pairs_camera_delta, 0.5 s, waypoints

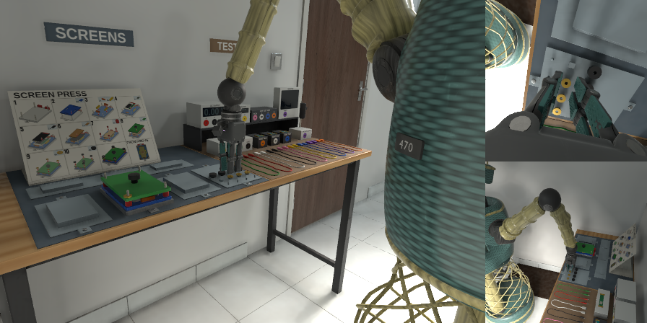R -39 13 1002, -3 96 28, -65 -23 72, 24. Base. Camera 349, 3 -96 -29

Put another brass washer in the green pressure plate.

position x=-1 y=+21 z=+6 rotation rx=-0.1 ry=+0.0 rz=+0.0 | base forward=+0 left=+0 turn_left=+0.0
